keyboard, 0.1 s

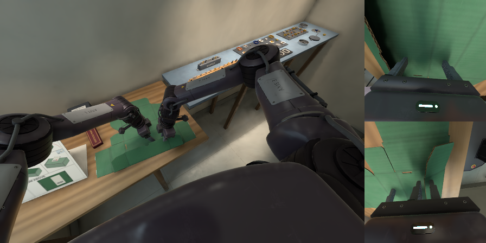R -97 644 348, -22 97 -5, 41 5 -91, 21. L -183 678 393, 24 96 11, -41 0 91, 91. Base. Camera 695, 0 82 57, 100 0 0

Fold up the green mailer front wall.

R> s1 x1
